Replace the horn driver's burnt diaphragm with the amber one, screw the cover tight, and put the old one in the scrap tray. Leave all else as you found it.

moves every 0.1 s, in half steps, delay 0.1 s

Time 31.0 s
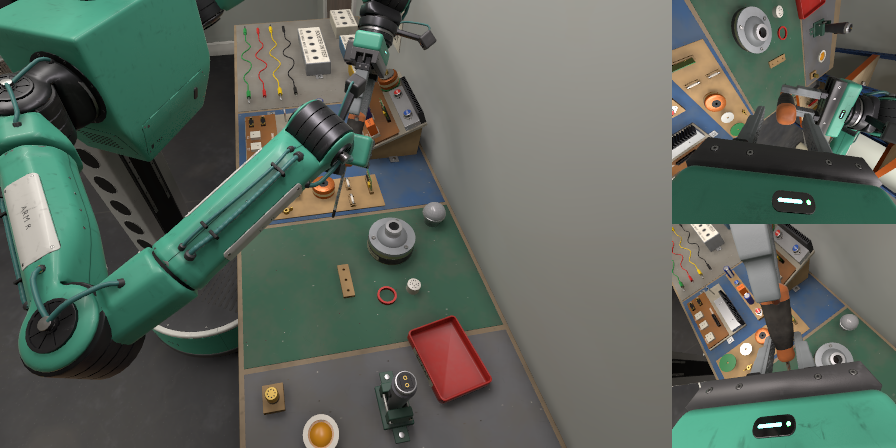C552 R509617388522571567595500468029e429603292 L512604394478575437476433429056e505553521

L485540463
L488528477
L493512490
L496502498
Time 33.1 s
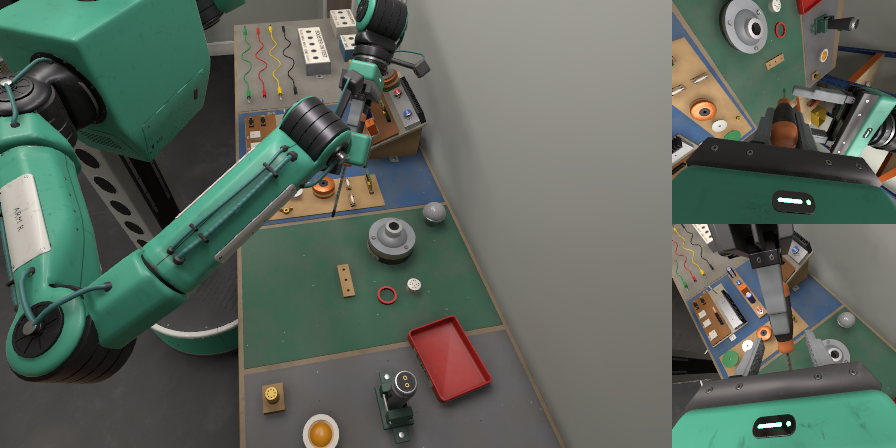C552 R508612383522571567595500468061e426601291 L510611387477574437475433430029e508555513

R516492471 L517490485499546460500e507502461
R524514468500502500500 L524498476499562450500
R521532462500502500540 L528500476500572444500
R517554461500502500540 L528502474502580442500e512518437
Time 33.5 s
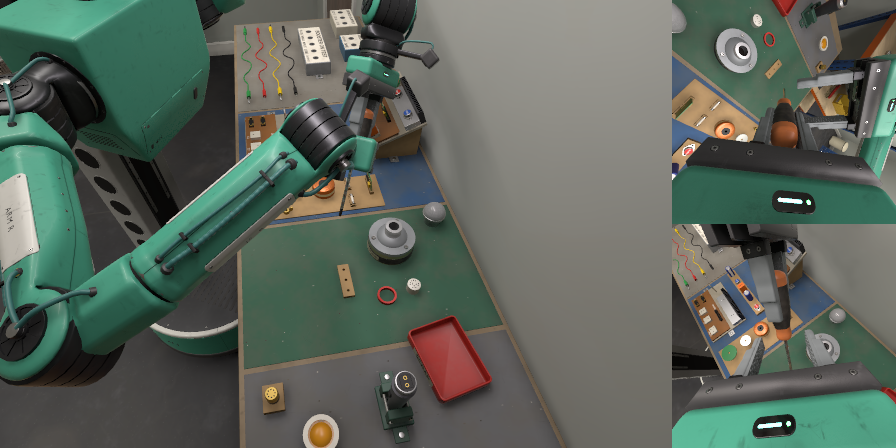C552 R511611375523571567595500467061e424602289 L514608383479581445432448449029e510557503

R518576465500502500540 L528500474502582444500e507512433
R534596466500502500520 L528500474502584448500e505514433
R554606466 L528500476505586452500e501512432
R564604470 L531500478507588455500e499514430
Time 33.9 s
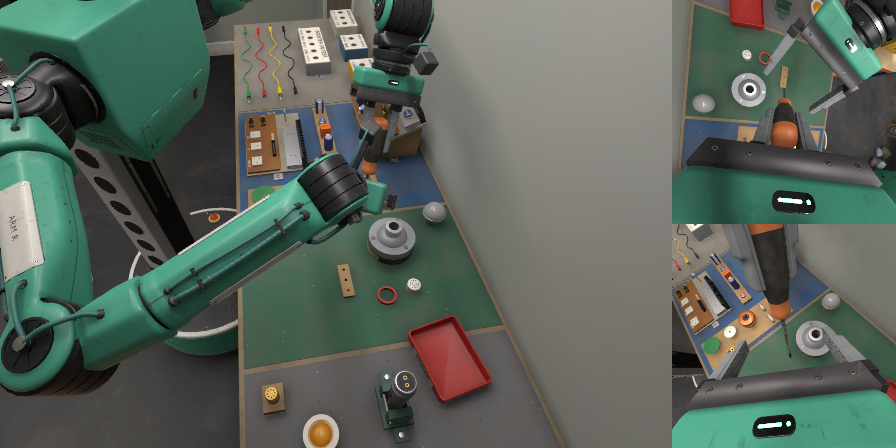C552 R516626367523571567594501466110e422608289 L520609377484589457402479494029e511558493

R564598474 L531500478507590457500e497514428
R545576481 L528498476507590461500e493510426
R523548490498502498500 L526498476510592465500e489512425
R506520498 L526498476510594467500e487514423
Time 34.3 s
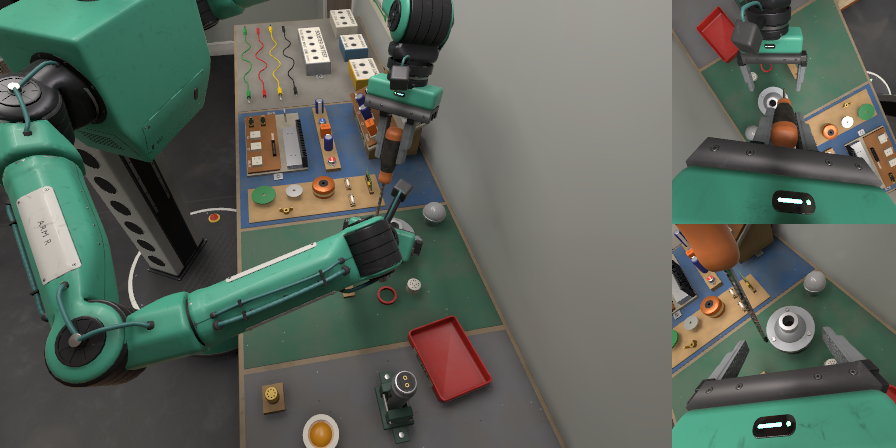C552 R529647361523570567594501467110e427616294 L527609372488595471417507556029e510560479

R500504500 L528498476510594471500e483512421
L531498478512594475500e478512419
L529498478515596479500e472512414
R498498504 L527500478515592483500e468514414
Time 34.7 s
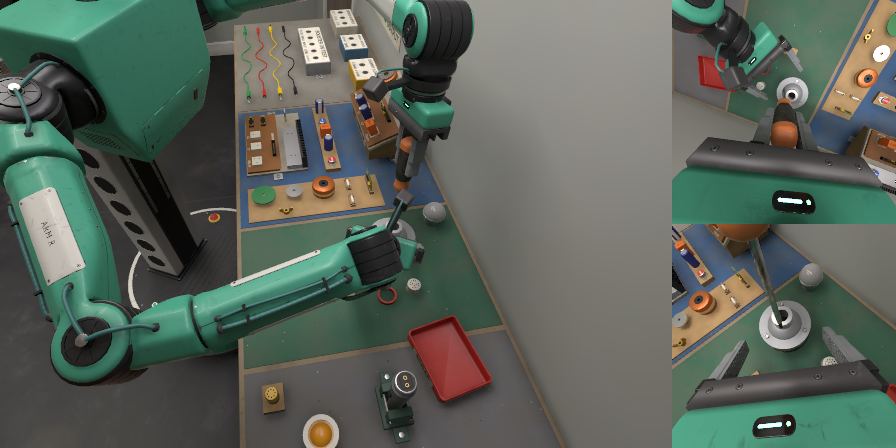C552 R530649360524571566594500466110e427617295 L534609366495599488483511598029e505563458

L525500480515584487500e464516416
L519506487511564491500e471518432
L511516491508544495500e477518453
L506526500504522498500e490520477
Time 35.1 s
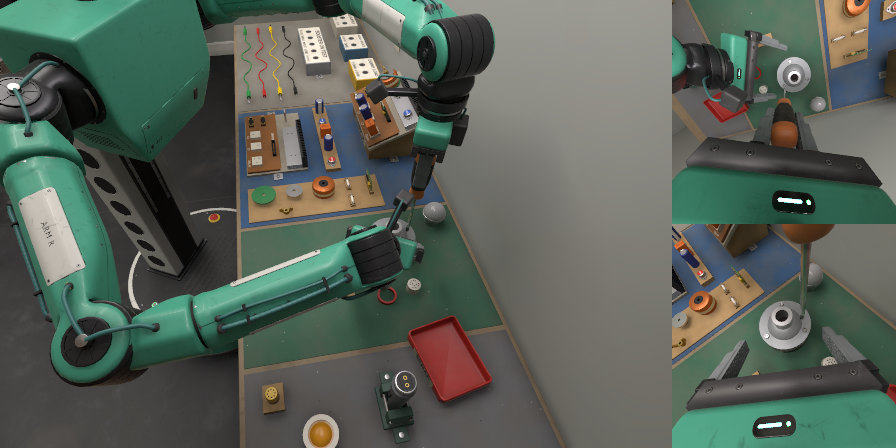C552 R530650361524571566594500466110e428617295 L539611361499600499537501593029e499565446

L500530502
L498520504
hold
hold
